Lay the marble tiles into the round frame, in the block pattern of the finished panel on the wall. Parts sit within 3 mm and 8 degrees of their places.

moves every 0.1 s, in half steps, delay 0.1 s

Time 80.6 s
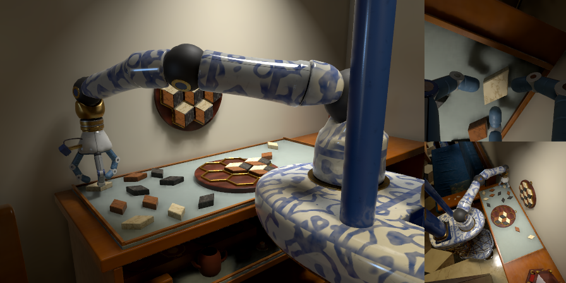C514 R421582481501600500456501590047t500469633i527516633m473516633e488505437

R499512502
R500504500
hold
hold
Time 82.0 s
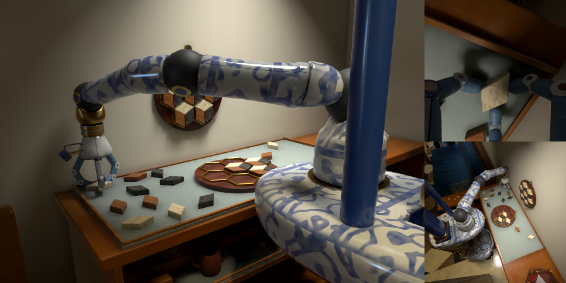C514 R421584481500600500456500590038t500473632i523514632m477514632e487507437

R511460505500498500500
R526454511
R544458518500496500500
R566470528
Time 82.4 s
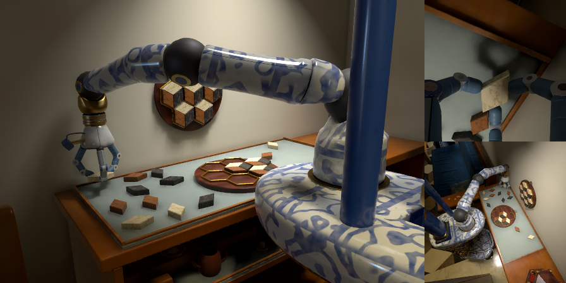C514 R423577482500600500455500589038t500473633i523514632m477514632e488500435

R585482535500496500500e518442473
R591490536500494500500
R593496537501494498500
R592498538501496498500
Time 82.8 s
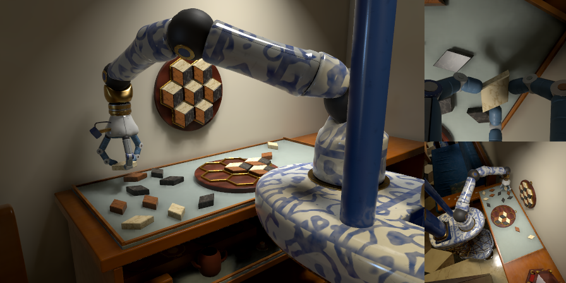C514 R440572488499600499452500588038t500473633i523514632m477514632e492487430

R592500540501496498500
R592500538501496498500e518468508
R592498538501496498500e518470510
R592498538501494498500e519470517
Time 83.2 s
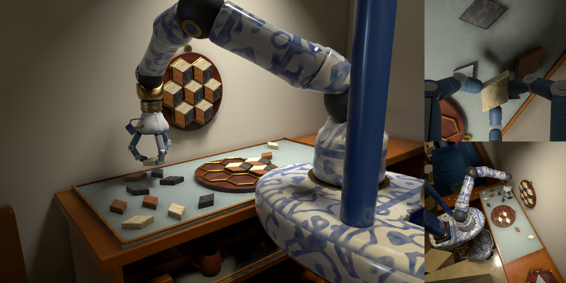C514 R461573496499600500449500586038t500473633i523514632m477514632e497477431

R592498538501494498500e521472522
R592498538501496498500e522474526
R590498538501496498500e521476528
R581504534500496500500e517484531
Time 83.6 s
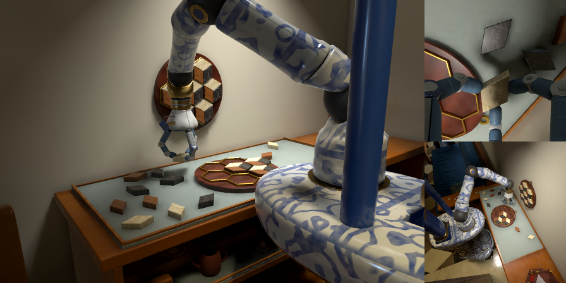C514 R481572504500600500446500584038t500473633i523514632m477514632e502471436

R570510529500496500500t500504498i497497499m504496498
R552512521501496498500
R535510515
R517506507
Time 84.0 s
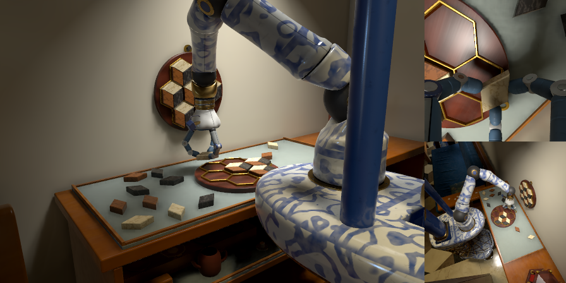C514 R496574510500600500443500582038t500473633i523514632m477514632e505468442

hold
R500500500
hold
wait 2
R499508502500500504500
